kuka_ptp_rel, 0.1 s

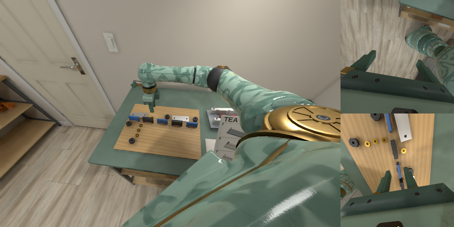R joints 74 40 -78 85 110 -107 31, 514 -237 1009, 0 0 -100, 73 -68 0, 35. L joints 108 68 -87 127 148 -124 59, 344 290 1197, 0 0 -100, -70 -72 0, 110. Torso joints 430. Base. Head -37 49. Camera 100 -47 1465, 53 -40 -75, -60 -80 0

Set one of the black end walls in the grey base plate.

R: PTP_REL {A1 -1.62, A2 -2.05, A3 0.11, A4 -3.13, A5 -2.46, A6 2.12, A7 -2.02}
L: PTP_REL {A1 0.10, A2 -0.10, A3 -0.02, A4 0.11, A5 0.08, A6 -0.01, A7 0.22}
